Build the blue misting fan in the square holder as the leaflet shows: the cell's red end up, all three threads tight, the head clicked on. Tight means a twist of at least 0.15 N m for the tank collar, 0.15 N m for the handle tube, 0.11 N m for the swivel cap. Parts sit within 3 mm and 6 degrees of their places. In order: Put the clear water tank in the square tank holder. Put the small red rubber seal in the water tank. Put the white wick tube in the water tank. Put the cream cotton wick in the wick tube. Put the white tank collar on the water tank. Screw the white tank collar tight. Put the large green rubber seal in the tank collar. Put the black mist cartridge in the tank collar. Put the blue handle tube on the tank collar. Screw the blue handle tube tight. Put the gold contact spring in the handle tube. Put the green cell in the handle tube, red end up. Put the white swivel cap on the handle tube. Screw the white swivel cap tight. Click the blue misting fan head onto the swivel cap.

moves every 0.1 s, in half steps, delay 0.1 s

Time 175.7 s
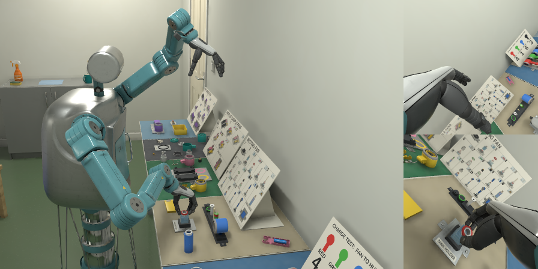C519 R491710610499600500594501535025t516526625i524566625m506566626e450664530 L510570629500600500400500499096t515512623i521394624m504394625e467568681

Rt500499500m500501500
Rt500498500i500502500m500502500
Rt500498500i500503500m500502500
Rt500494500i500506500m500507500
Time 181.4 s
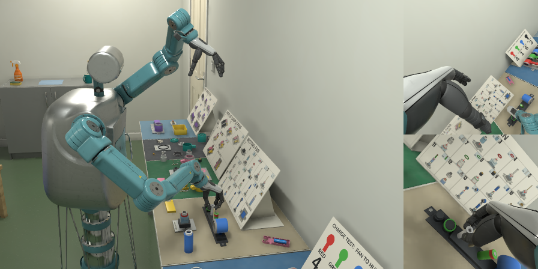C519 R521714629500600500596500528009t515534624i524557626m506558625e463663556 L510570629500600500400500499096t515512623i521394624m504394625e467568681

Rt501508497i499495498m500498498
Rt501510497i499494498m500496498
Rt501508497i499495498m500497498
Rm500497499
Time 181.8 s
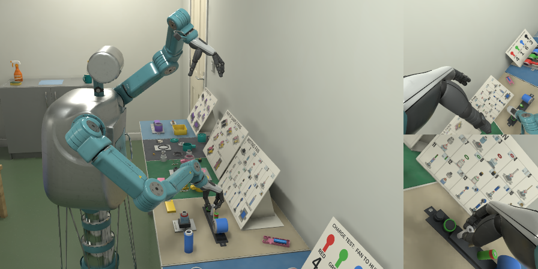C519 R521714629500600500596500528006t515536624i524556625m507558624e463663556 L510570629500600500400500499096t515512623i521394624m504394625e467568681

Rt501508498i498495499m499496499
hold
hold
hold
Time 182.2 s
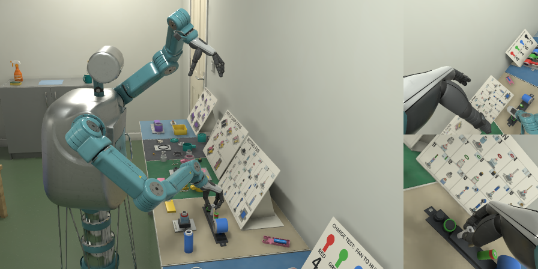C519 R521714629500600500596500528006t515536624i523556626m506557625e463663556 L510570629500600500400500499096t515512623i521394624m504394625e467568681

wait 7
R500490500
R499476498
R496456497
R490440493500498500500e516478482
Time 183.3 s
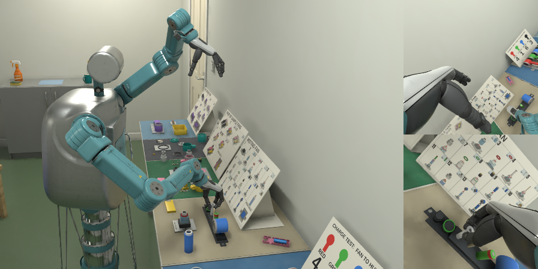C519 R521712629500600500596500528006t515536624i523556626m506557625e464663556 L510570629500600500400500499096t515512623i521394624m504394625e467568681

R472434482498496501500
R453438469498496501500t500509497i499494498
R436452457500496500500t501511496i499493497m500496498
R426466451500496500500t501512496m500495498
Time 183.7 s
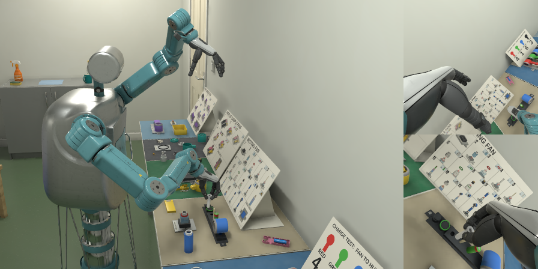C519 R513698624500600500595500531005t515536624i523556626m506557625e464659546 L510570629500600500400500499096t515512623i521394624m504394625e467568681

R421474449499496503500t502513495i499493497
R422478450499496503500m500494497
R431490457499496503500e473496446
R446504465
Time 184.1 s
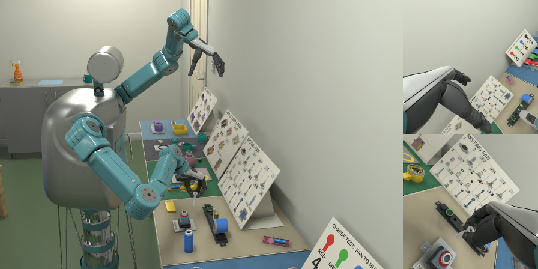C519 R497692614500600500594500533004t515537623i524555625m506557625e458659534 L510570629500600500400500499096t515512623i521394624m504394625e467568681

R467516478498498501500
R485520492500498500500t501510497i499495498m500496498
R495514498t501507498i499496499m500497499
hold
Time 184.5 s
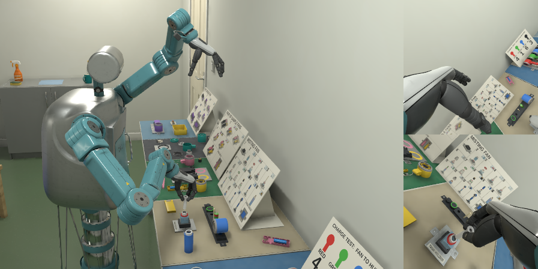C519 R491695610500600500594500535004t515537623i524555625m506557625e454660530 L510570629500600500400500499096t515512623i521394624m504394625e467568681

hold
Rm500496498
hold
hold
